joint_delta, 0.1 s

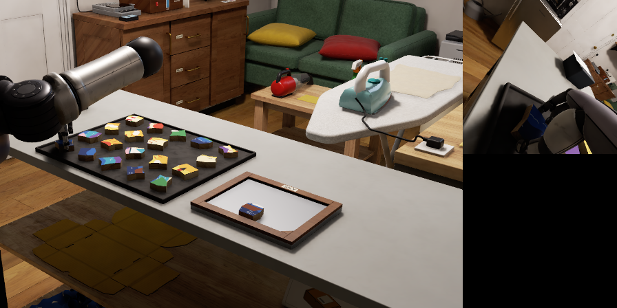R joints 107 30 56 111 -119 -35 57, 475 37 864, 0 0 -100, 74 67 0, 31, tips 13 8 105, 13 67 106, 5 37 62, -8 33 56. Torso joints 742. Base. Camera -913 -849 1522, 88 26 -39, 29 -96 3

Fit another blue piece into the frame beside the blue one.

R501500500500501500499484t500508499i501492498m500500497r500500497 B500500500
